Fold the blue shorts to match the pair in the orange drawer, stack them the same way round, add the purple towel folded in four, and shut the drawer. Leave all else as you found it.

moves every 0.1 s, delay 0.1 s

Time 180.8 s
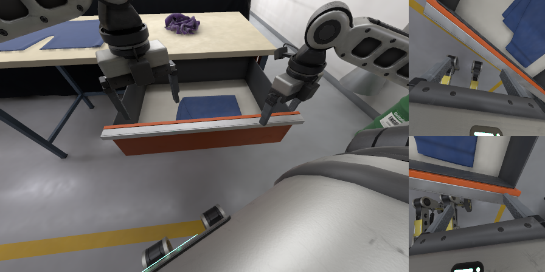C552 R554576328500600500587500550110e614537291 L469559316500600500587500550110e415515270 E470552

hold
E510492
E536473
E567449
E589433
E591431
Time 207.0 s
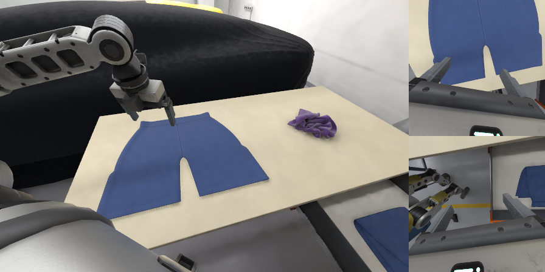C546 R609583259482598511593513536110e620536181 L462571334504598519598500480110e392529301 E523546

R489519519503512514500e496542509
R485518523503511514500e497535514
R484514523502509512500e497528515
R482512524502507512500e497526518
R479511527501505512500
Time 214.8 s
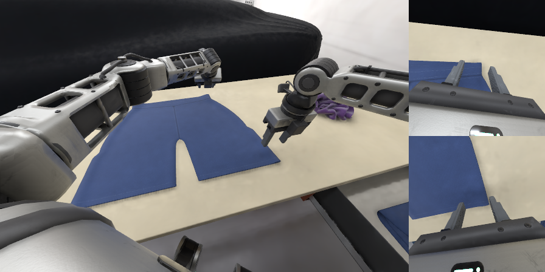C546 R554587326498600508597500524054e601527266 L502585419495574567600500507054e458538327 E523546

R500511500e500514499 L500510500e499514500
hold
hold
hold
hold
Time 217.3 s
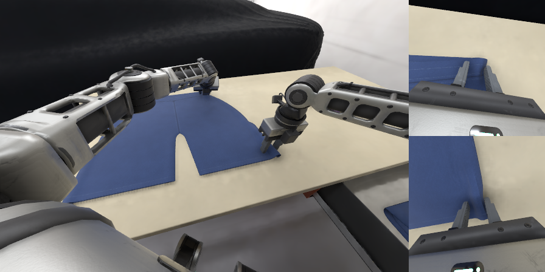C546 R553596326497600506597501525033e600532268 L500594421496573568600500507034e459543327 E523546

hold
R498509499499500499492 L495509500498499500492
R497509499499500499490 L494509500498499500490
R498508499500500499493 L495509500499499500493
R498508499500500499490 L496509500499499500490
R498508499 L496509500
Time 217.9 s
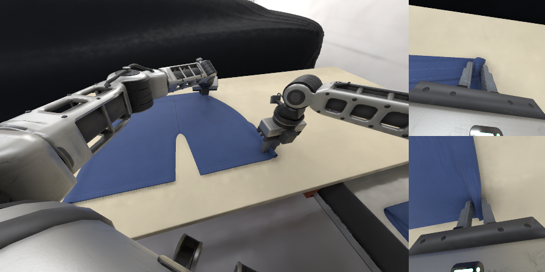C546 R552596326498600506597501525020e599532268 L499594421495573568600500507020e458543327 E523546

R498508499499500499493 L496509500498500500493
R498508499 L495509500
R498508499 L495509500498500500495
R498508498 L494508500498499500495
R497508498 L494508501498499500495
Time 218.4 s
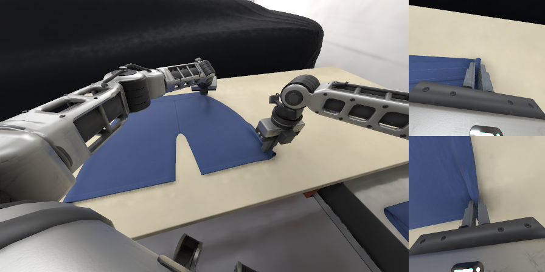C546 R551596326498600506597500524007e599532269 L498594420496573568600499507009e455543328 E523546

R497507498 L493508501499499501495
R496507498 L493508500
hold
hold
hold
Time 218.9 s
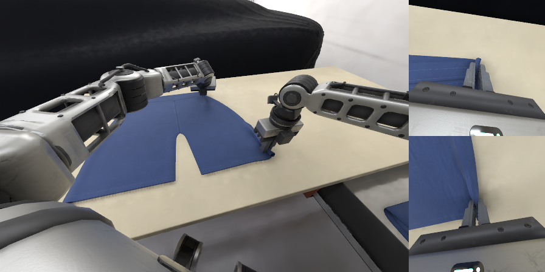C546 R550596326499600506597500524007e598532269 L497594420496573568600499507009e454543328 E523546

R498499498499500501500 L495502501
R497489498499500502500 L494496500
R495475499500500503500e501486499 L493487500
R493465499500500503500e500480499 L494479498
R491463499501500503500 L493476497e487485502
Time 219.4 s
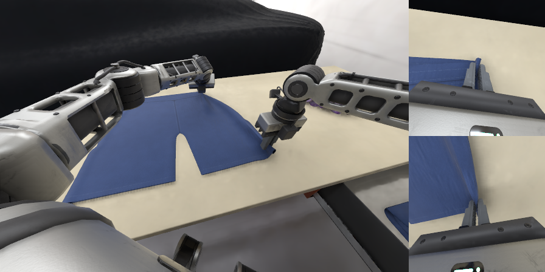C546 R548588324495600505597503525006e599529268 L495590419495574567600500508009e452541327 E523546

R489465499501500504500 L492477498
R486465498501500505500 L490477498500499500500
R483466497501500505500 L488479496
R480468496501500505500 L487479496500499500500
R478469496501500505500 L485481496500499500500
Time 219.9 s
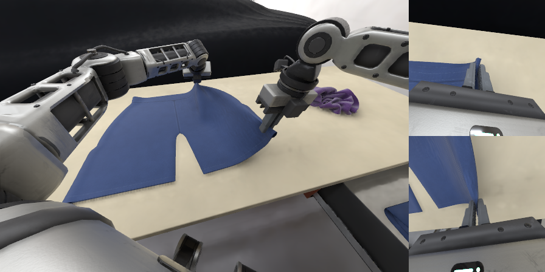C546 R541569323487599507596511524006e598521268 L489578417494574567600500509009e444535328 E523546

R476471496501500505500 L484482496500498500500
R475472496501501505500 L483483496
R473473495501501506500 L482484495499499500500
R472474495500500506500e488487505 L479486494499498500500
R470476495500500506500 L478488494499498500500
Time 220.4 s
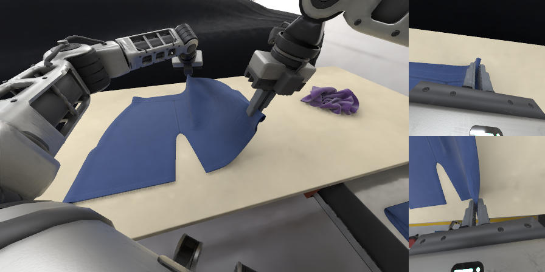C546 R527553321478597509595520524006e594515270 L480568415493575566599500511009e435531327 E523546

R468479496500500506500 L477489494499498500500
R467480495499500506500 L476490494
R467481495499500505500 L475491494499499500500
R466482495500501505500 L474492493498498500500
R467484495500501505500 L475493493e481494492
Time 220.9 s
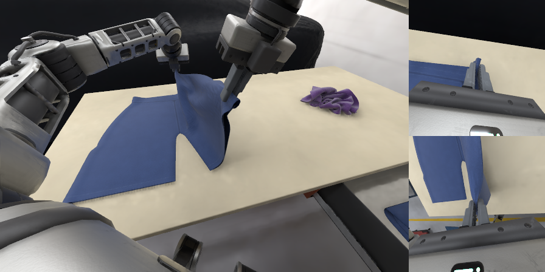C546 R510542318468594508593529524006e585510273 L467563411491576565599500514009e424529324 E523546

R474488496500500504500 L480494495499499500500
R482492497500500503500 L486496497
R491496499
L498500500
L500500500
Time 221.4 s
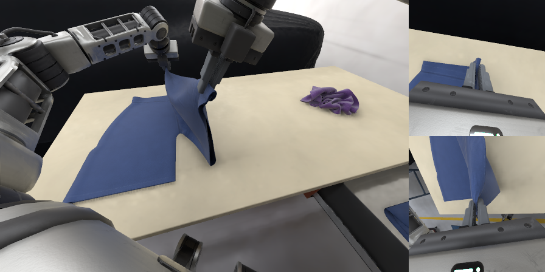C546 R499537317463593508591534523006e578508276 L459560409490577564599500516009e417527321 E523546

hold
hold
hold
hold
hold
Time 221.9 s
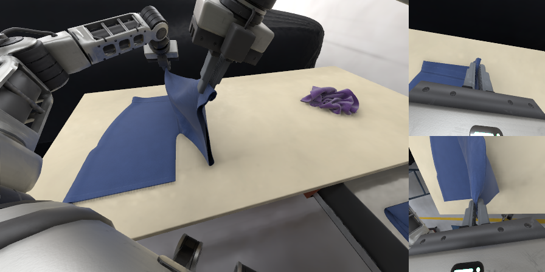C546 R499537317463593509591534523006e578508276 L459560409490577564599500516009e417527321 E523546

hold
hold
hold
hold
hold
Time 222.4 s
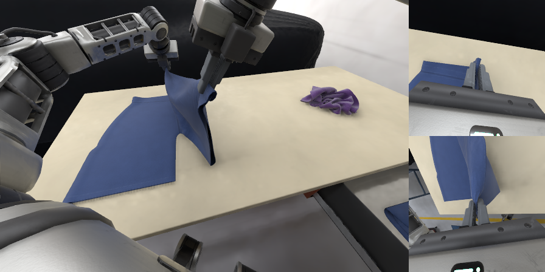C546 R499537317463593509591534523006e578508276 L459560409490577564599500516009e417527321 E523546

hold
hold
hold
hold
hold
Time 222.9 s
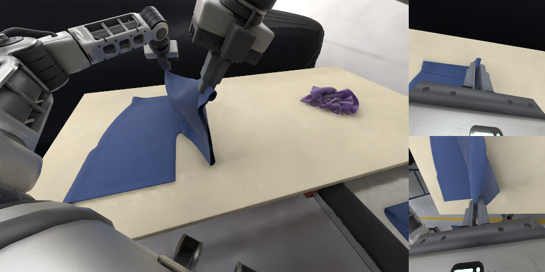C546 R499537317463593509591534523006e578508276 L459560409490577564599500516009e417527321 E523546

hold
hold
hold
hold
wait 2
R494498499500500501500 L493501498500499499500
